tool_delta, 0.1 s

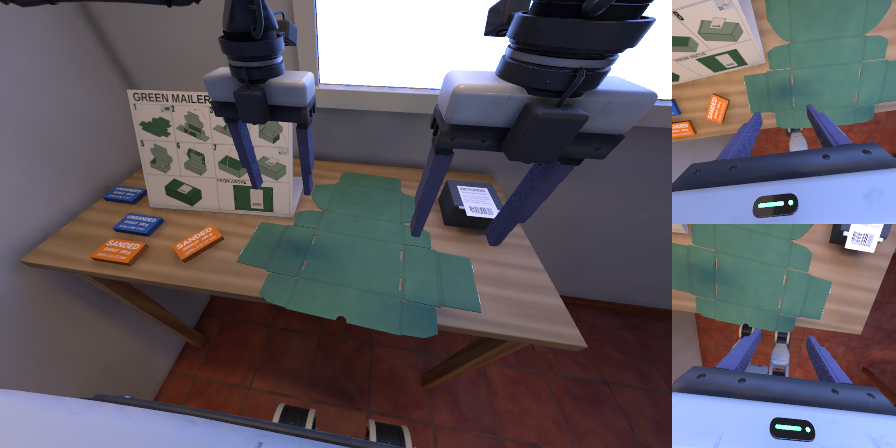R 153 214 191, 0 100 0, 99 0 -16, 85. L -95 241 323, 0 100 0, 99 1 -17, 84. Base. Head 8 47. Camera 1245, 0 73 68, 100 0 0

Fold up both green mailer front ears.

R506492553500500502485 L484511546499500502485 B500500500
